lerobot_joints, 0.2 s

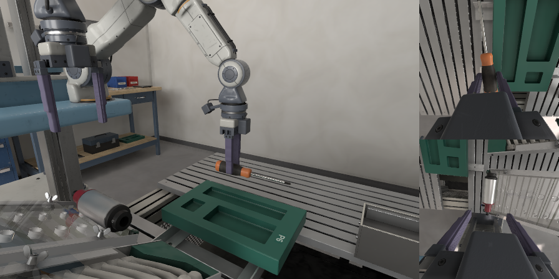R joints -30 12 120 0 48 30, 575 -14 288, 0 0 -100, 0 -100 0, 80. L joints 13 48 95 -1 37 -6, 741 290 125, 0 1 -100, 10 -100 -1, 32. Torso joints 734. Camera 1042 -246 384, -55 78 -29, 82 57 -1
{"right_j1.pos": -30.1, "right_j2.pos": 11.5, "right_j3.pos": 120.3, "right_j4.pos": 0.0, "right_j5.pos": 48.2, "right_j6.pos": 30.1, "right_grip.pos": 100, "left_j1.pos": 12.6, "left_j2.pos": 47.9, "left_j3.pos": 94.8, "left_j4.pos": -0.9, "left_j5.pos": 37.3, "left_j6.pos": -6.3, "left_grip.pos": 40, "t1.pos": 733.8}

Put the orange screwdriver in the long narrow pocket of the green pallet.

{"right_j1.pos": -30.1, "right_j2.pos": 11.5, "right_j3.pos": 120.3, "right_j4.pos": 0.0, "right_j5.pos": 48.2, "right_j6.pos": 30.1, "right_grip.pos": 100, "left_j1.pos": 7.0, "left_j2.pos": 48.5, "left_j3.pos": 95.6, "left_j4.pos": -0.7, "left_j5.pos": 35.8, "left_j6.pos": -6.2, "left_grip.pos": 28, "t1.pos": 733.9}
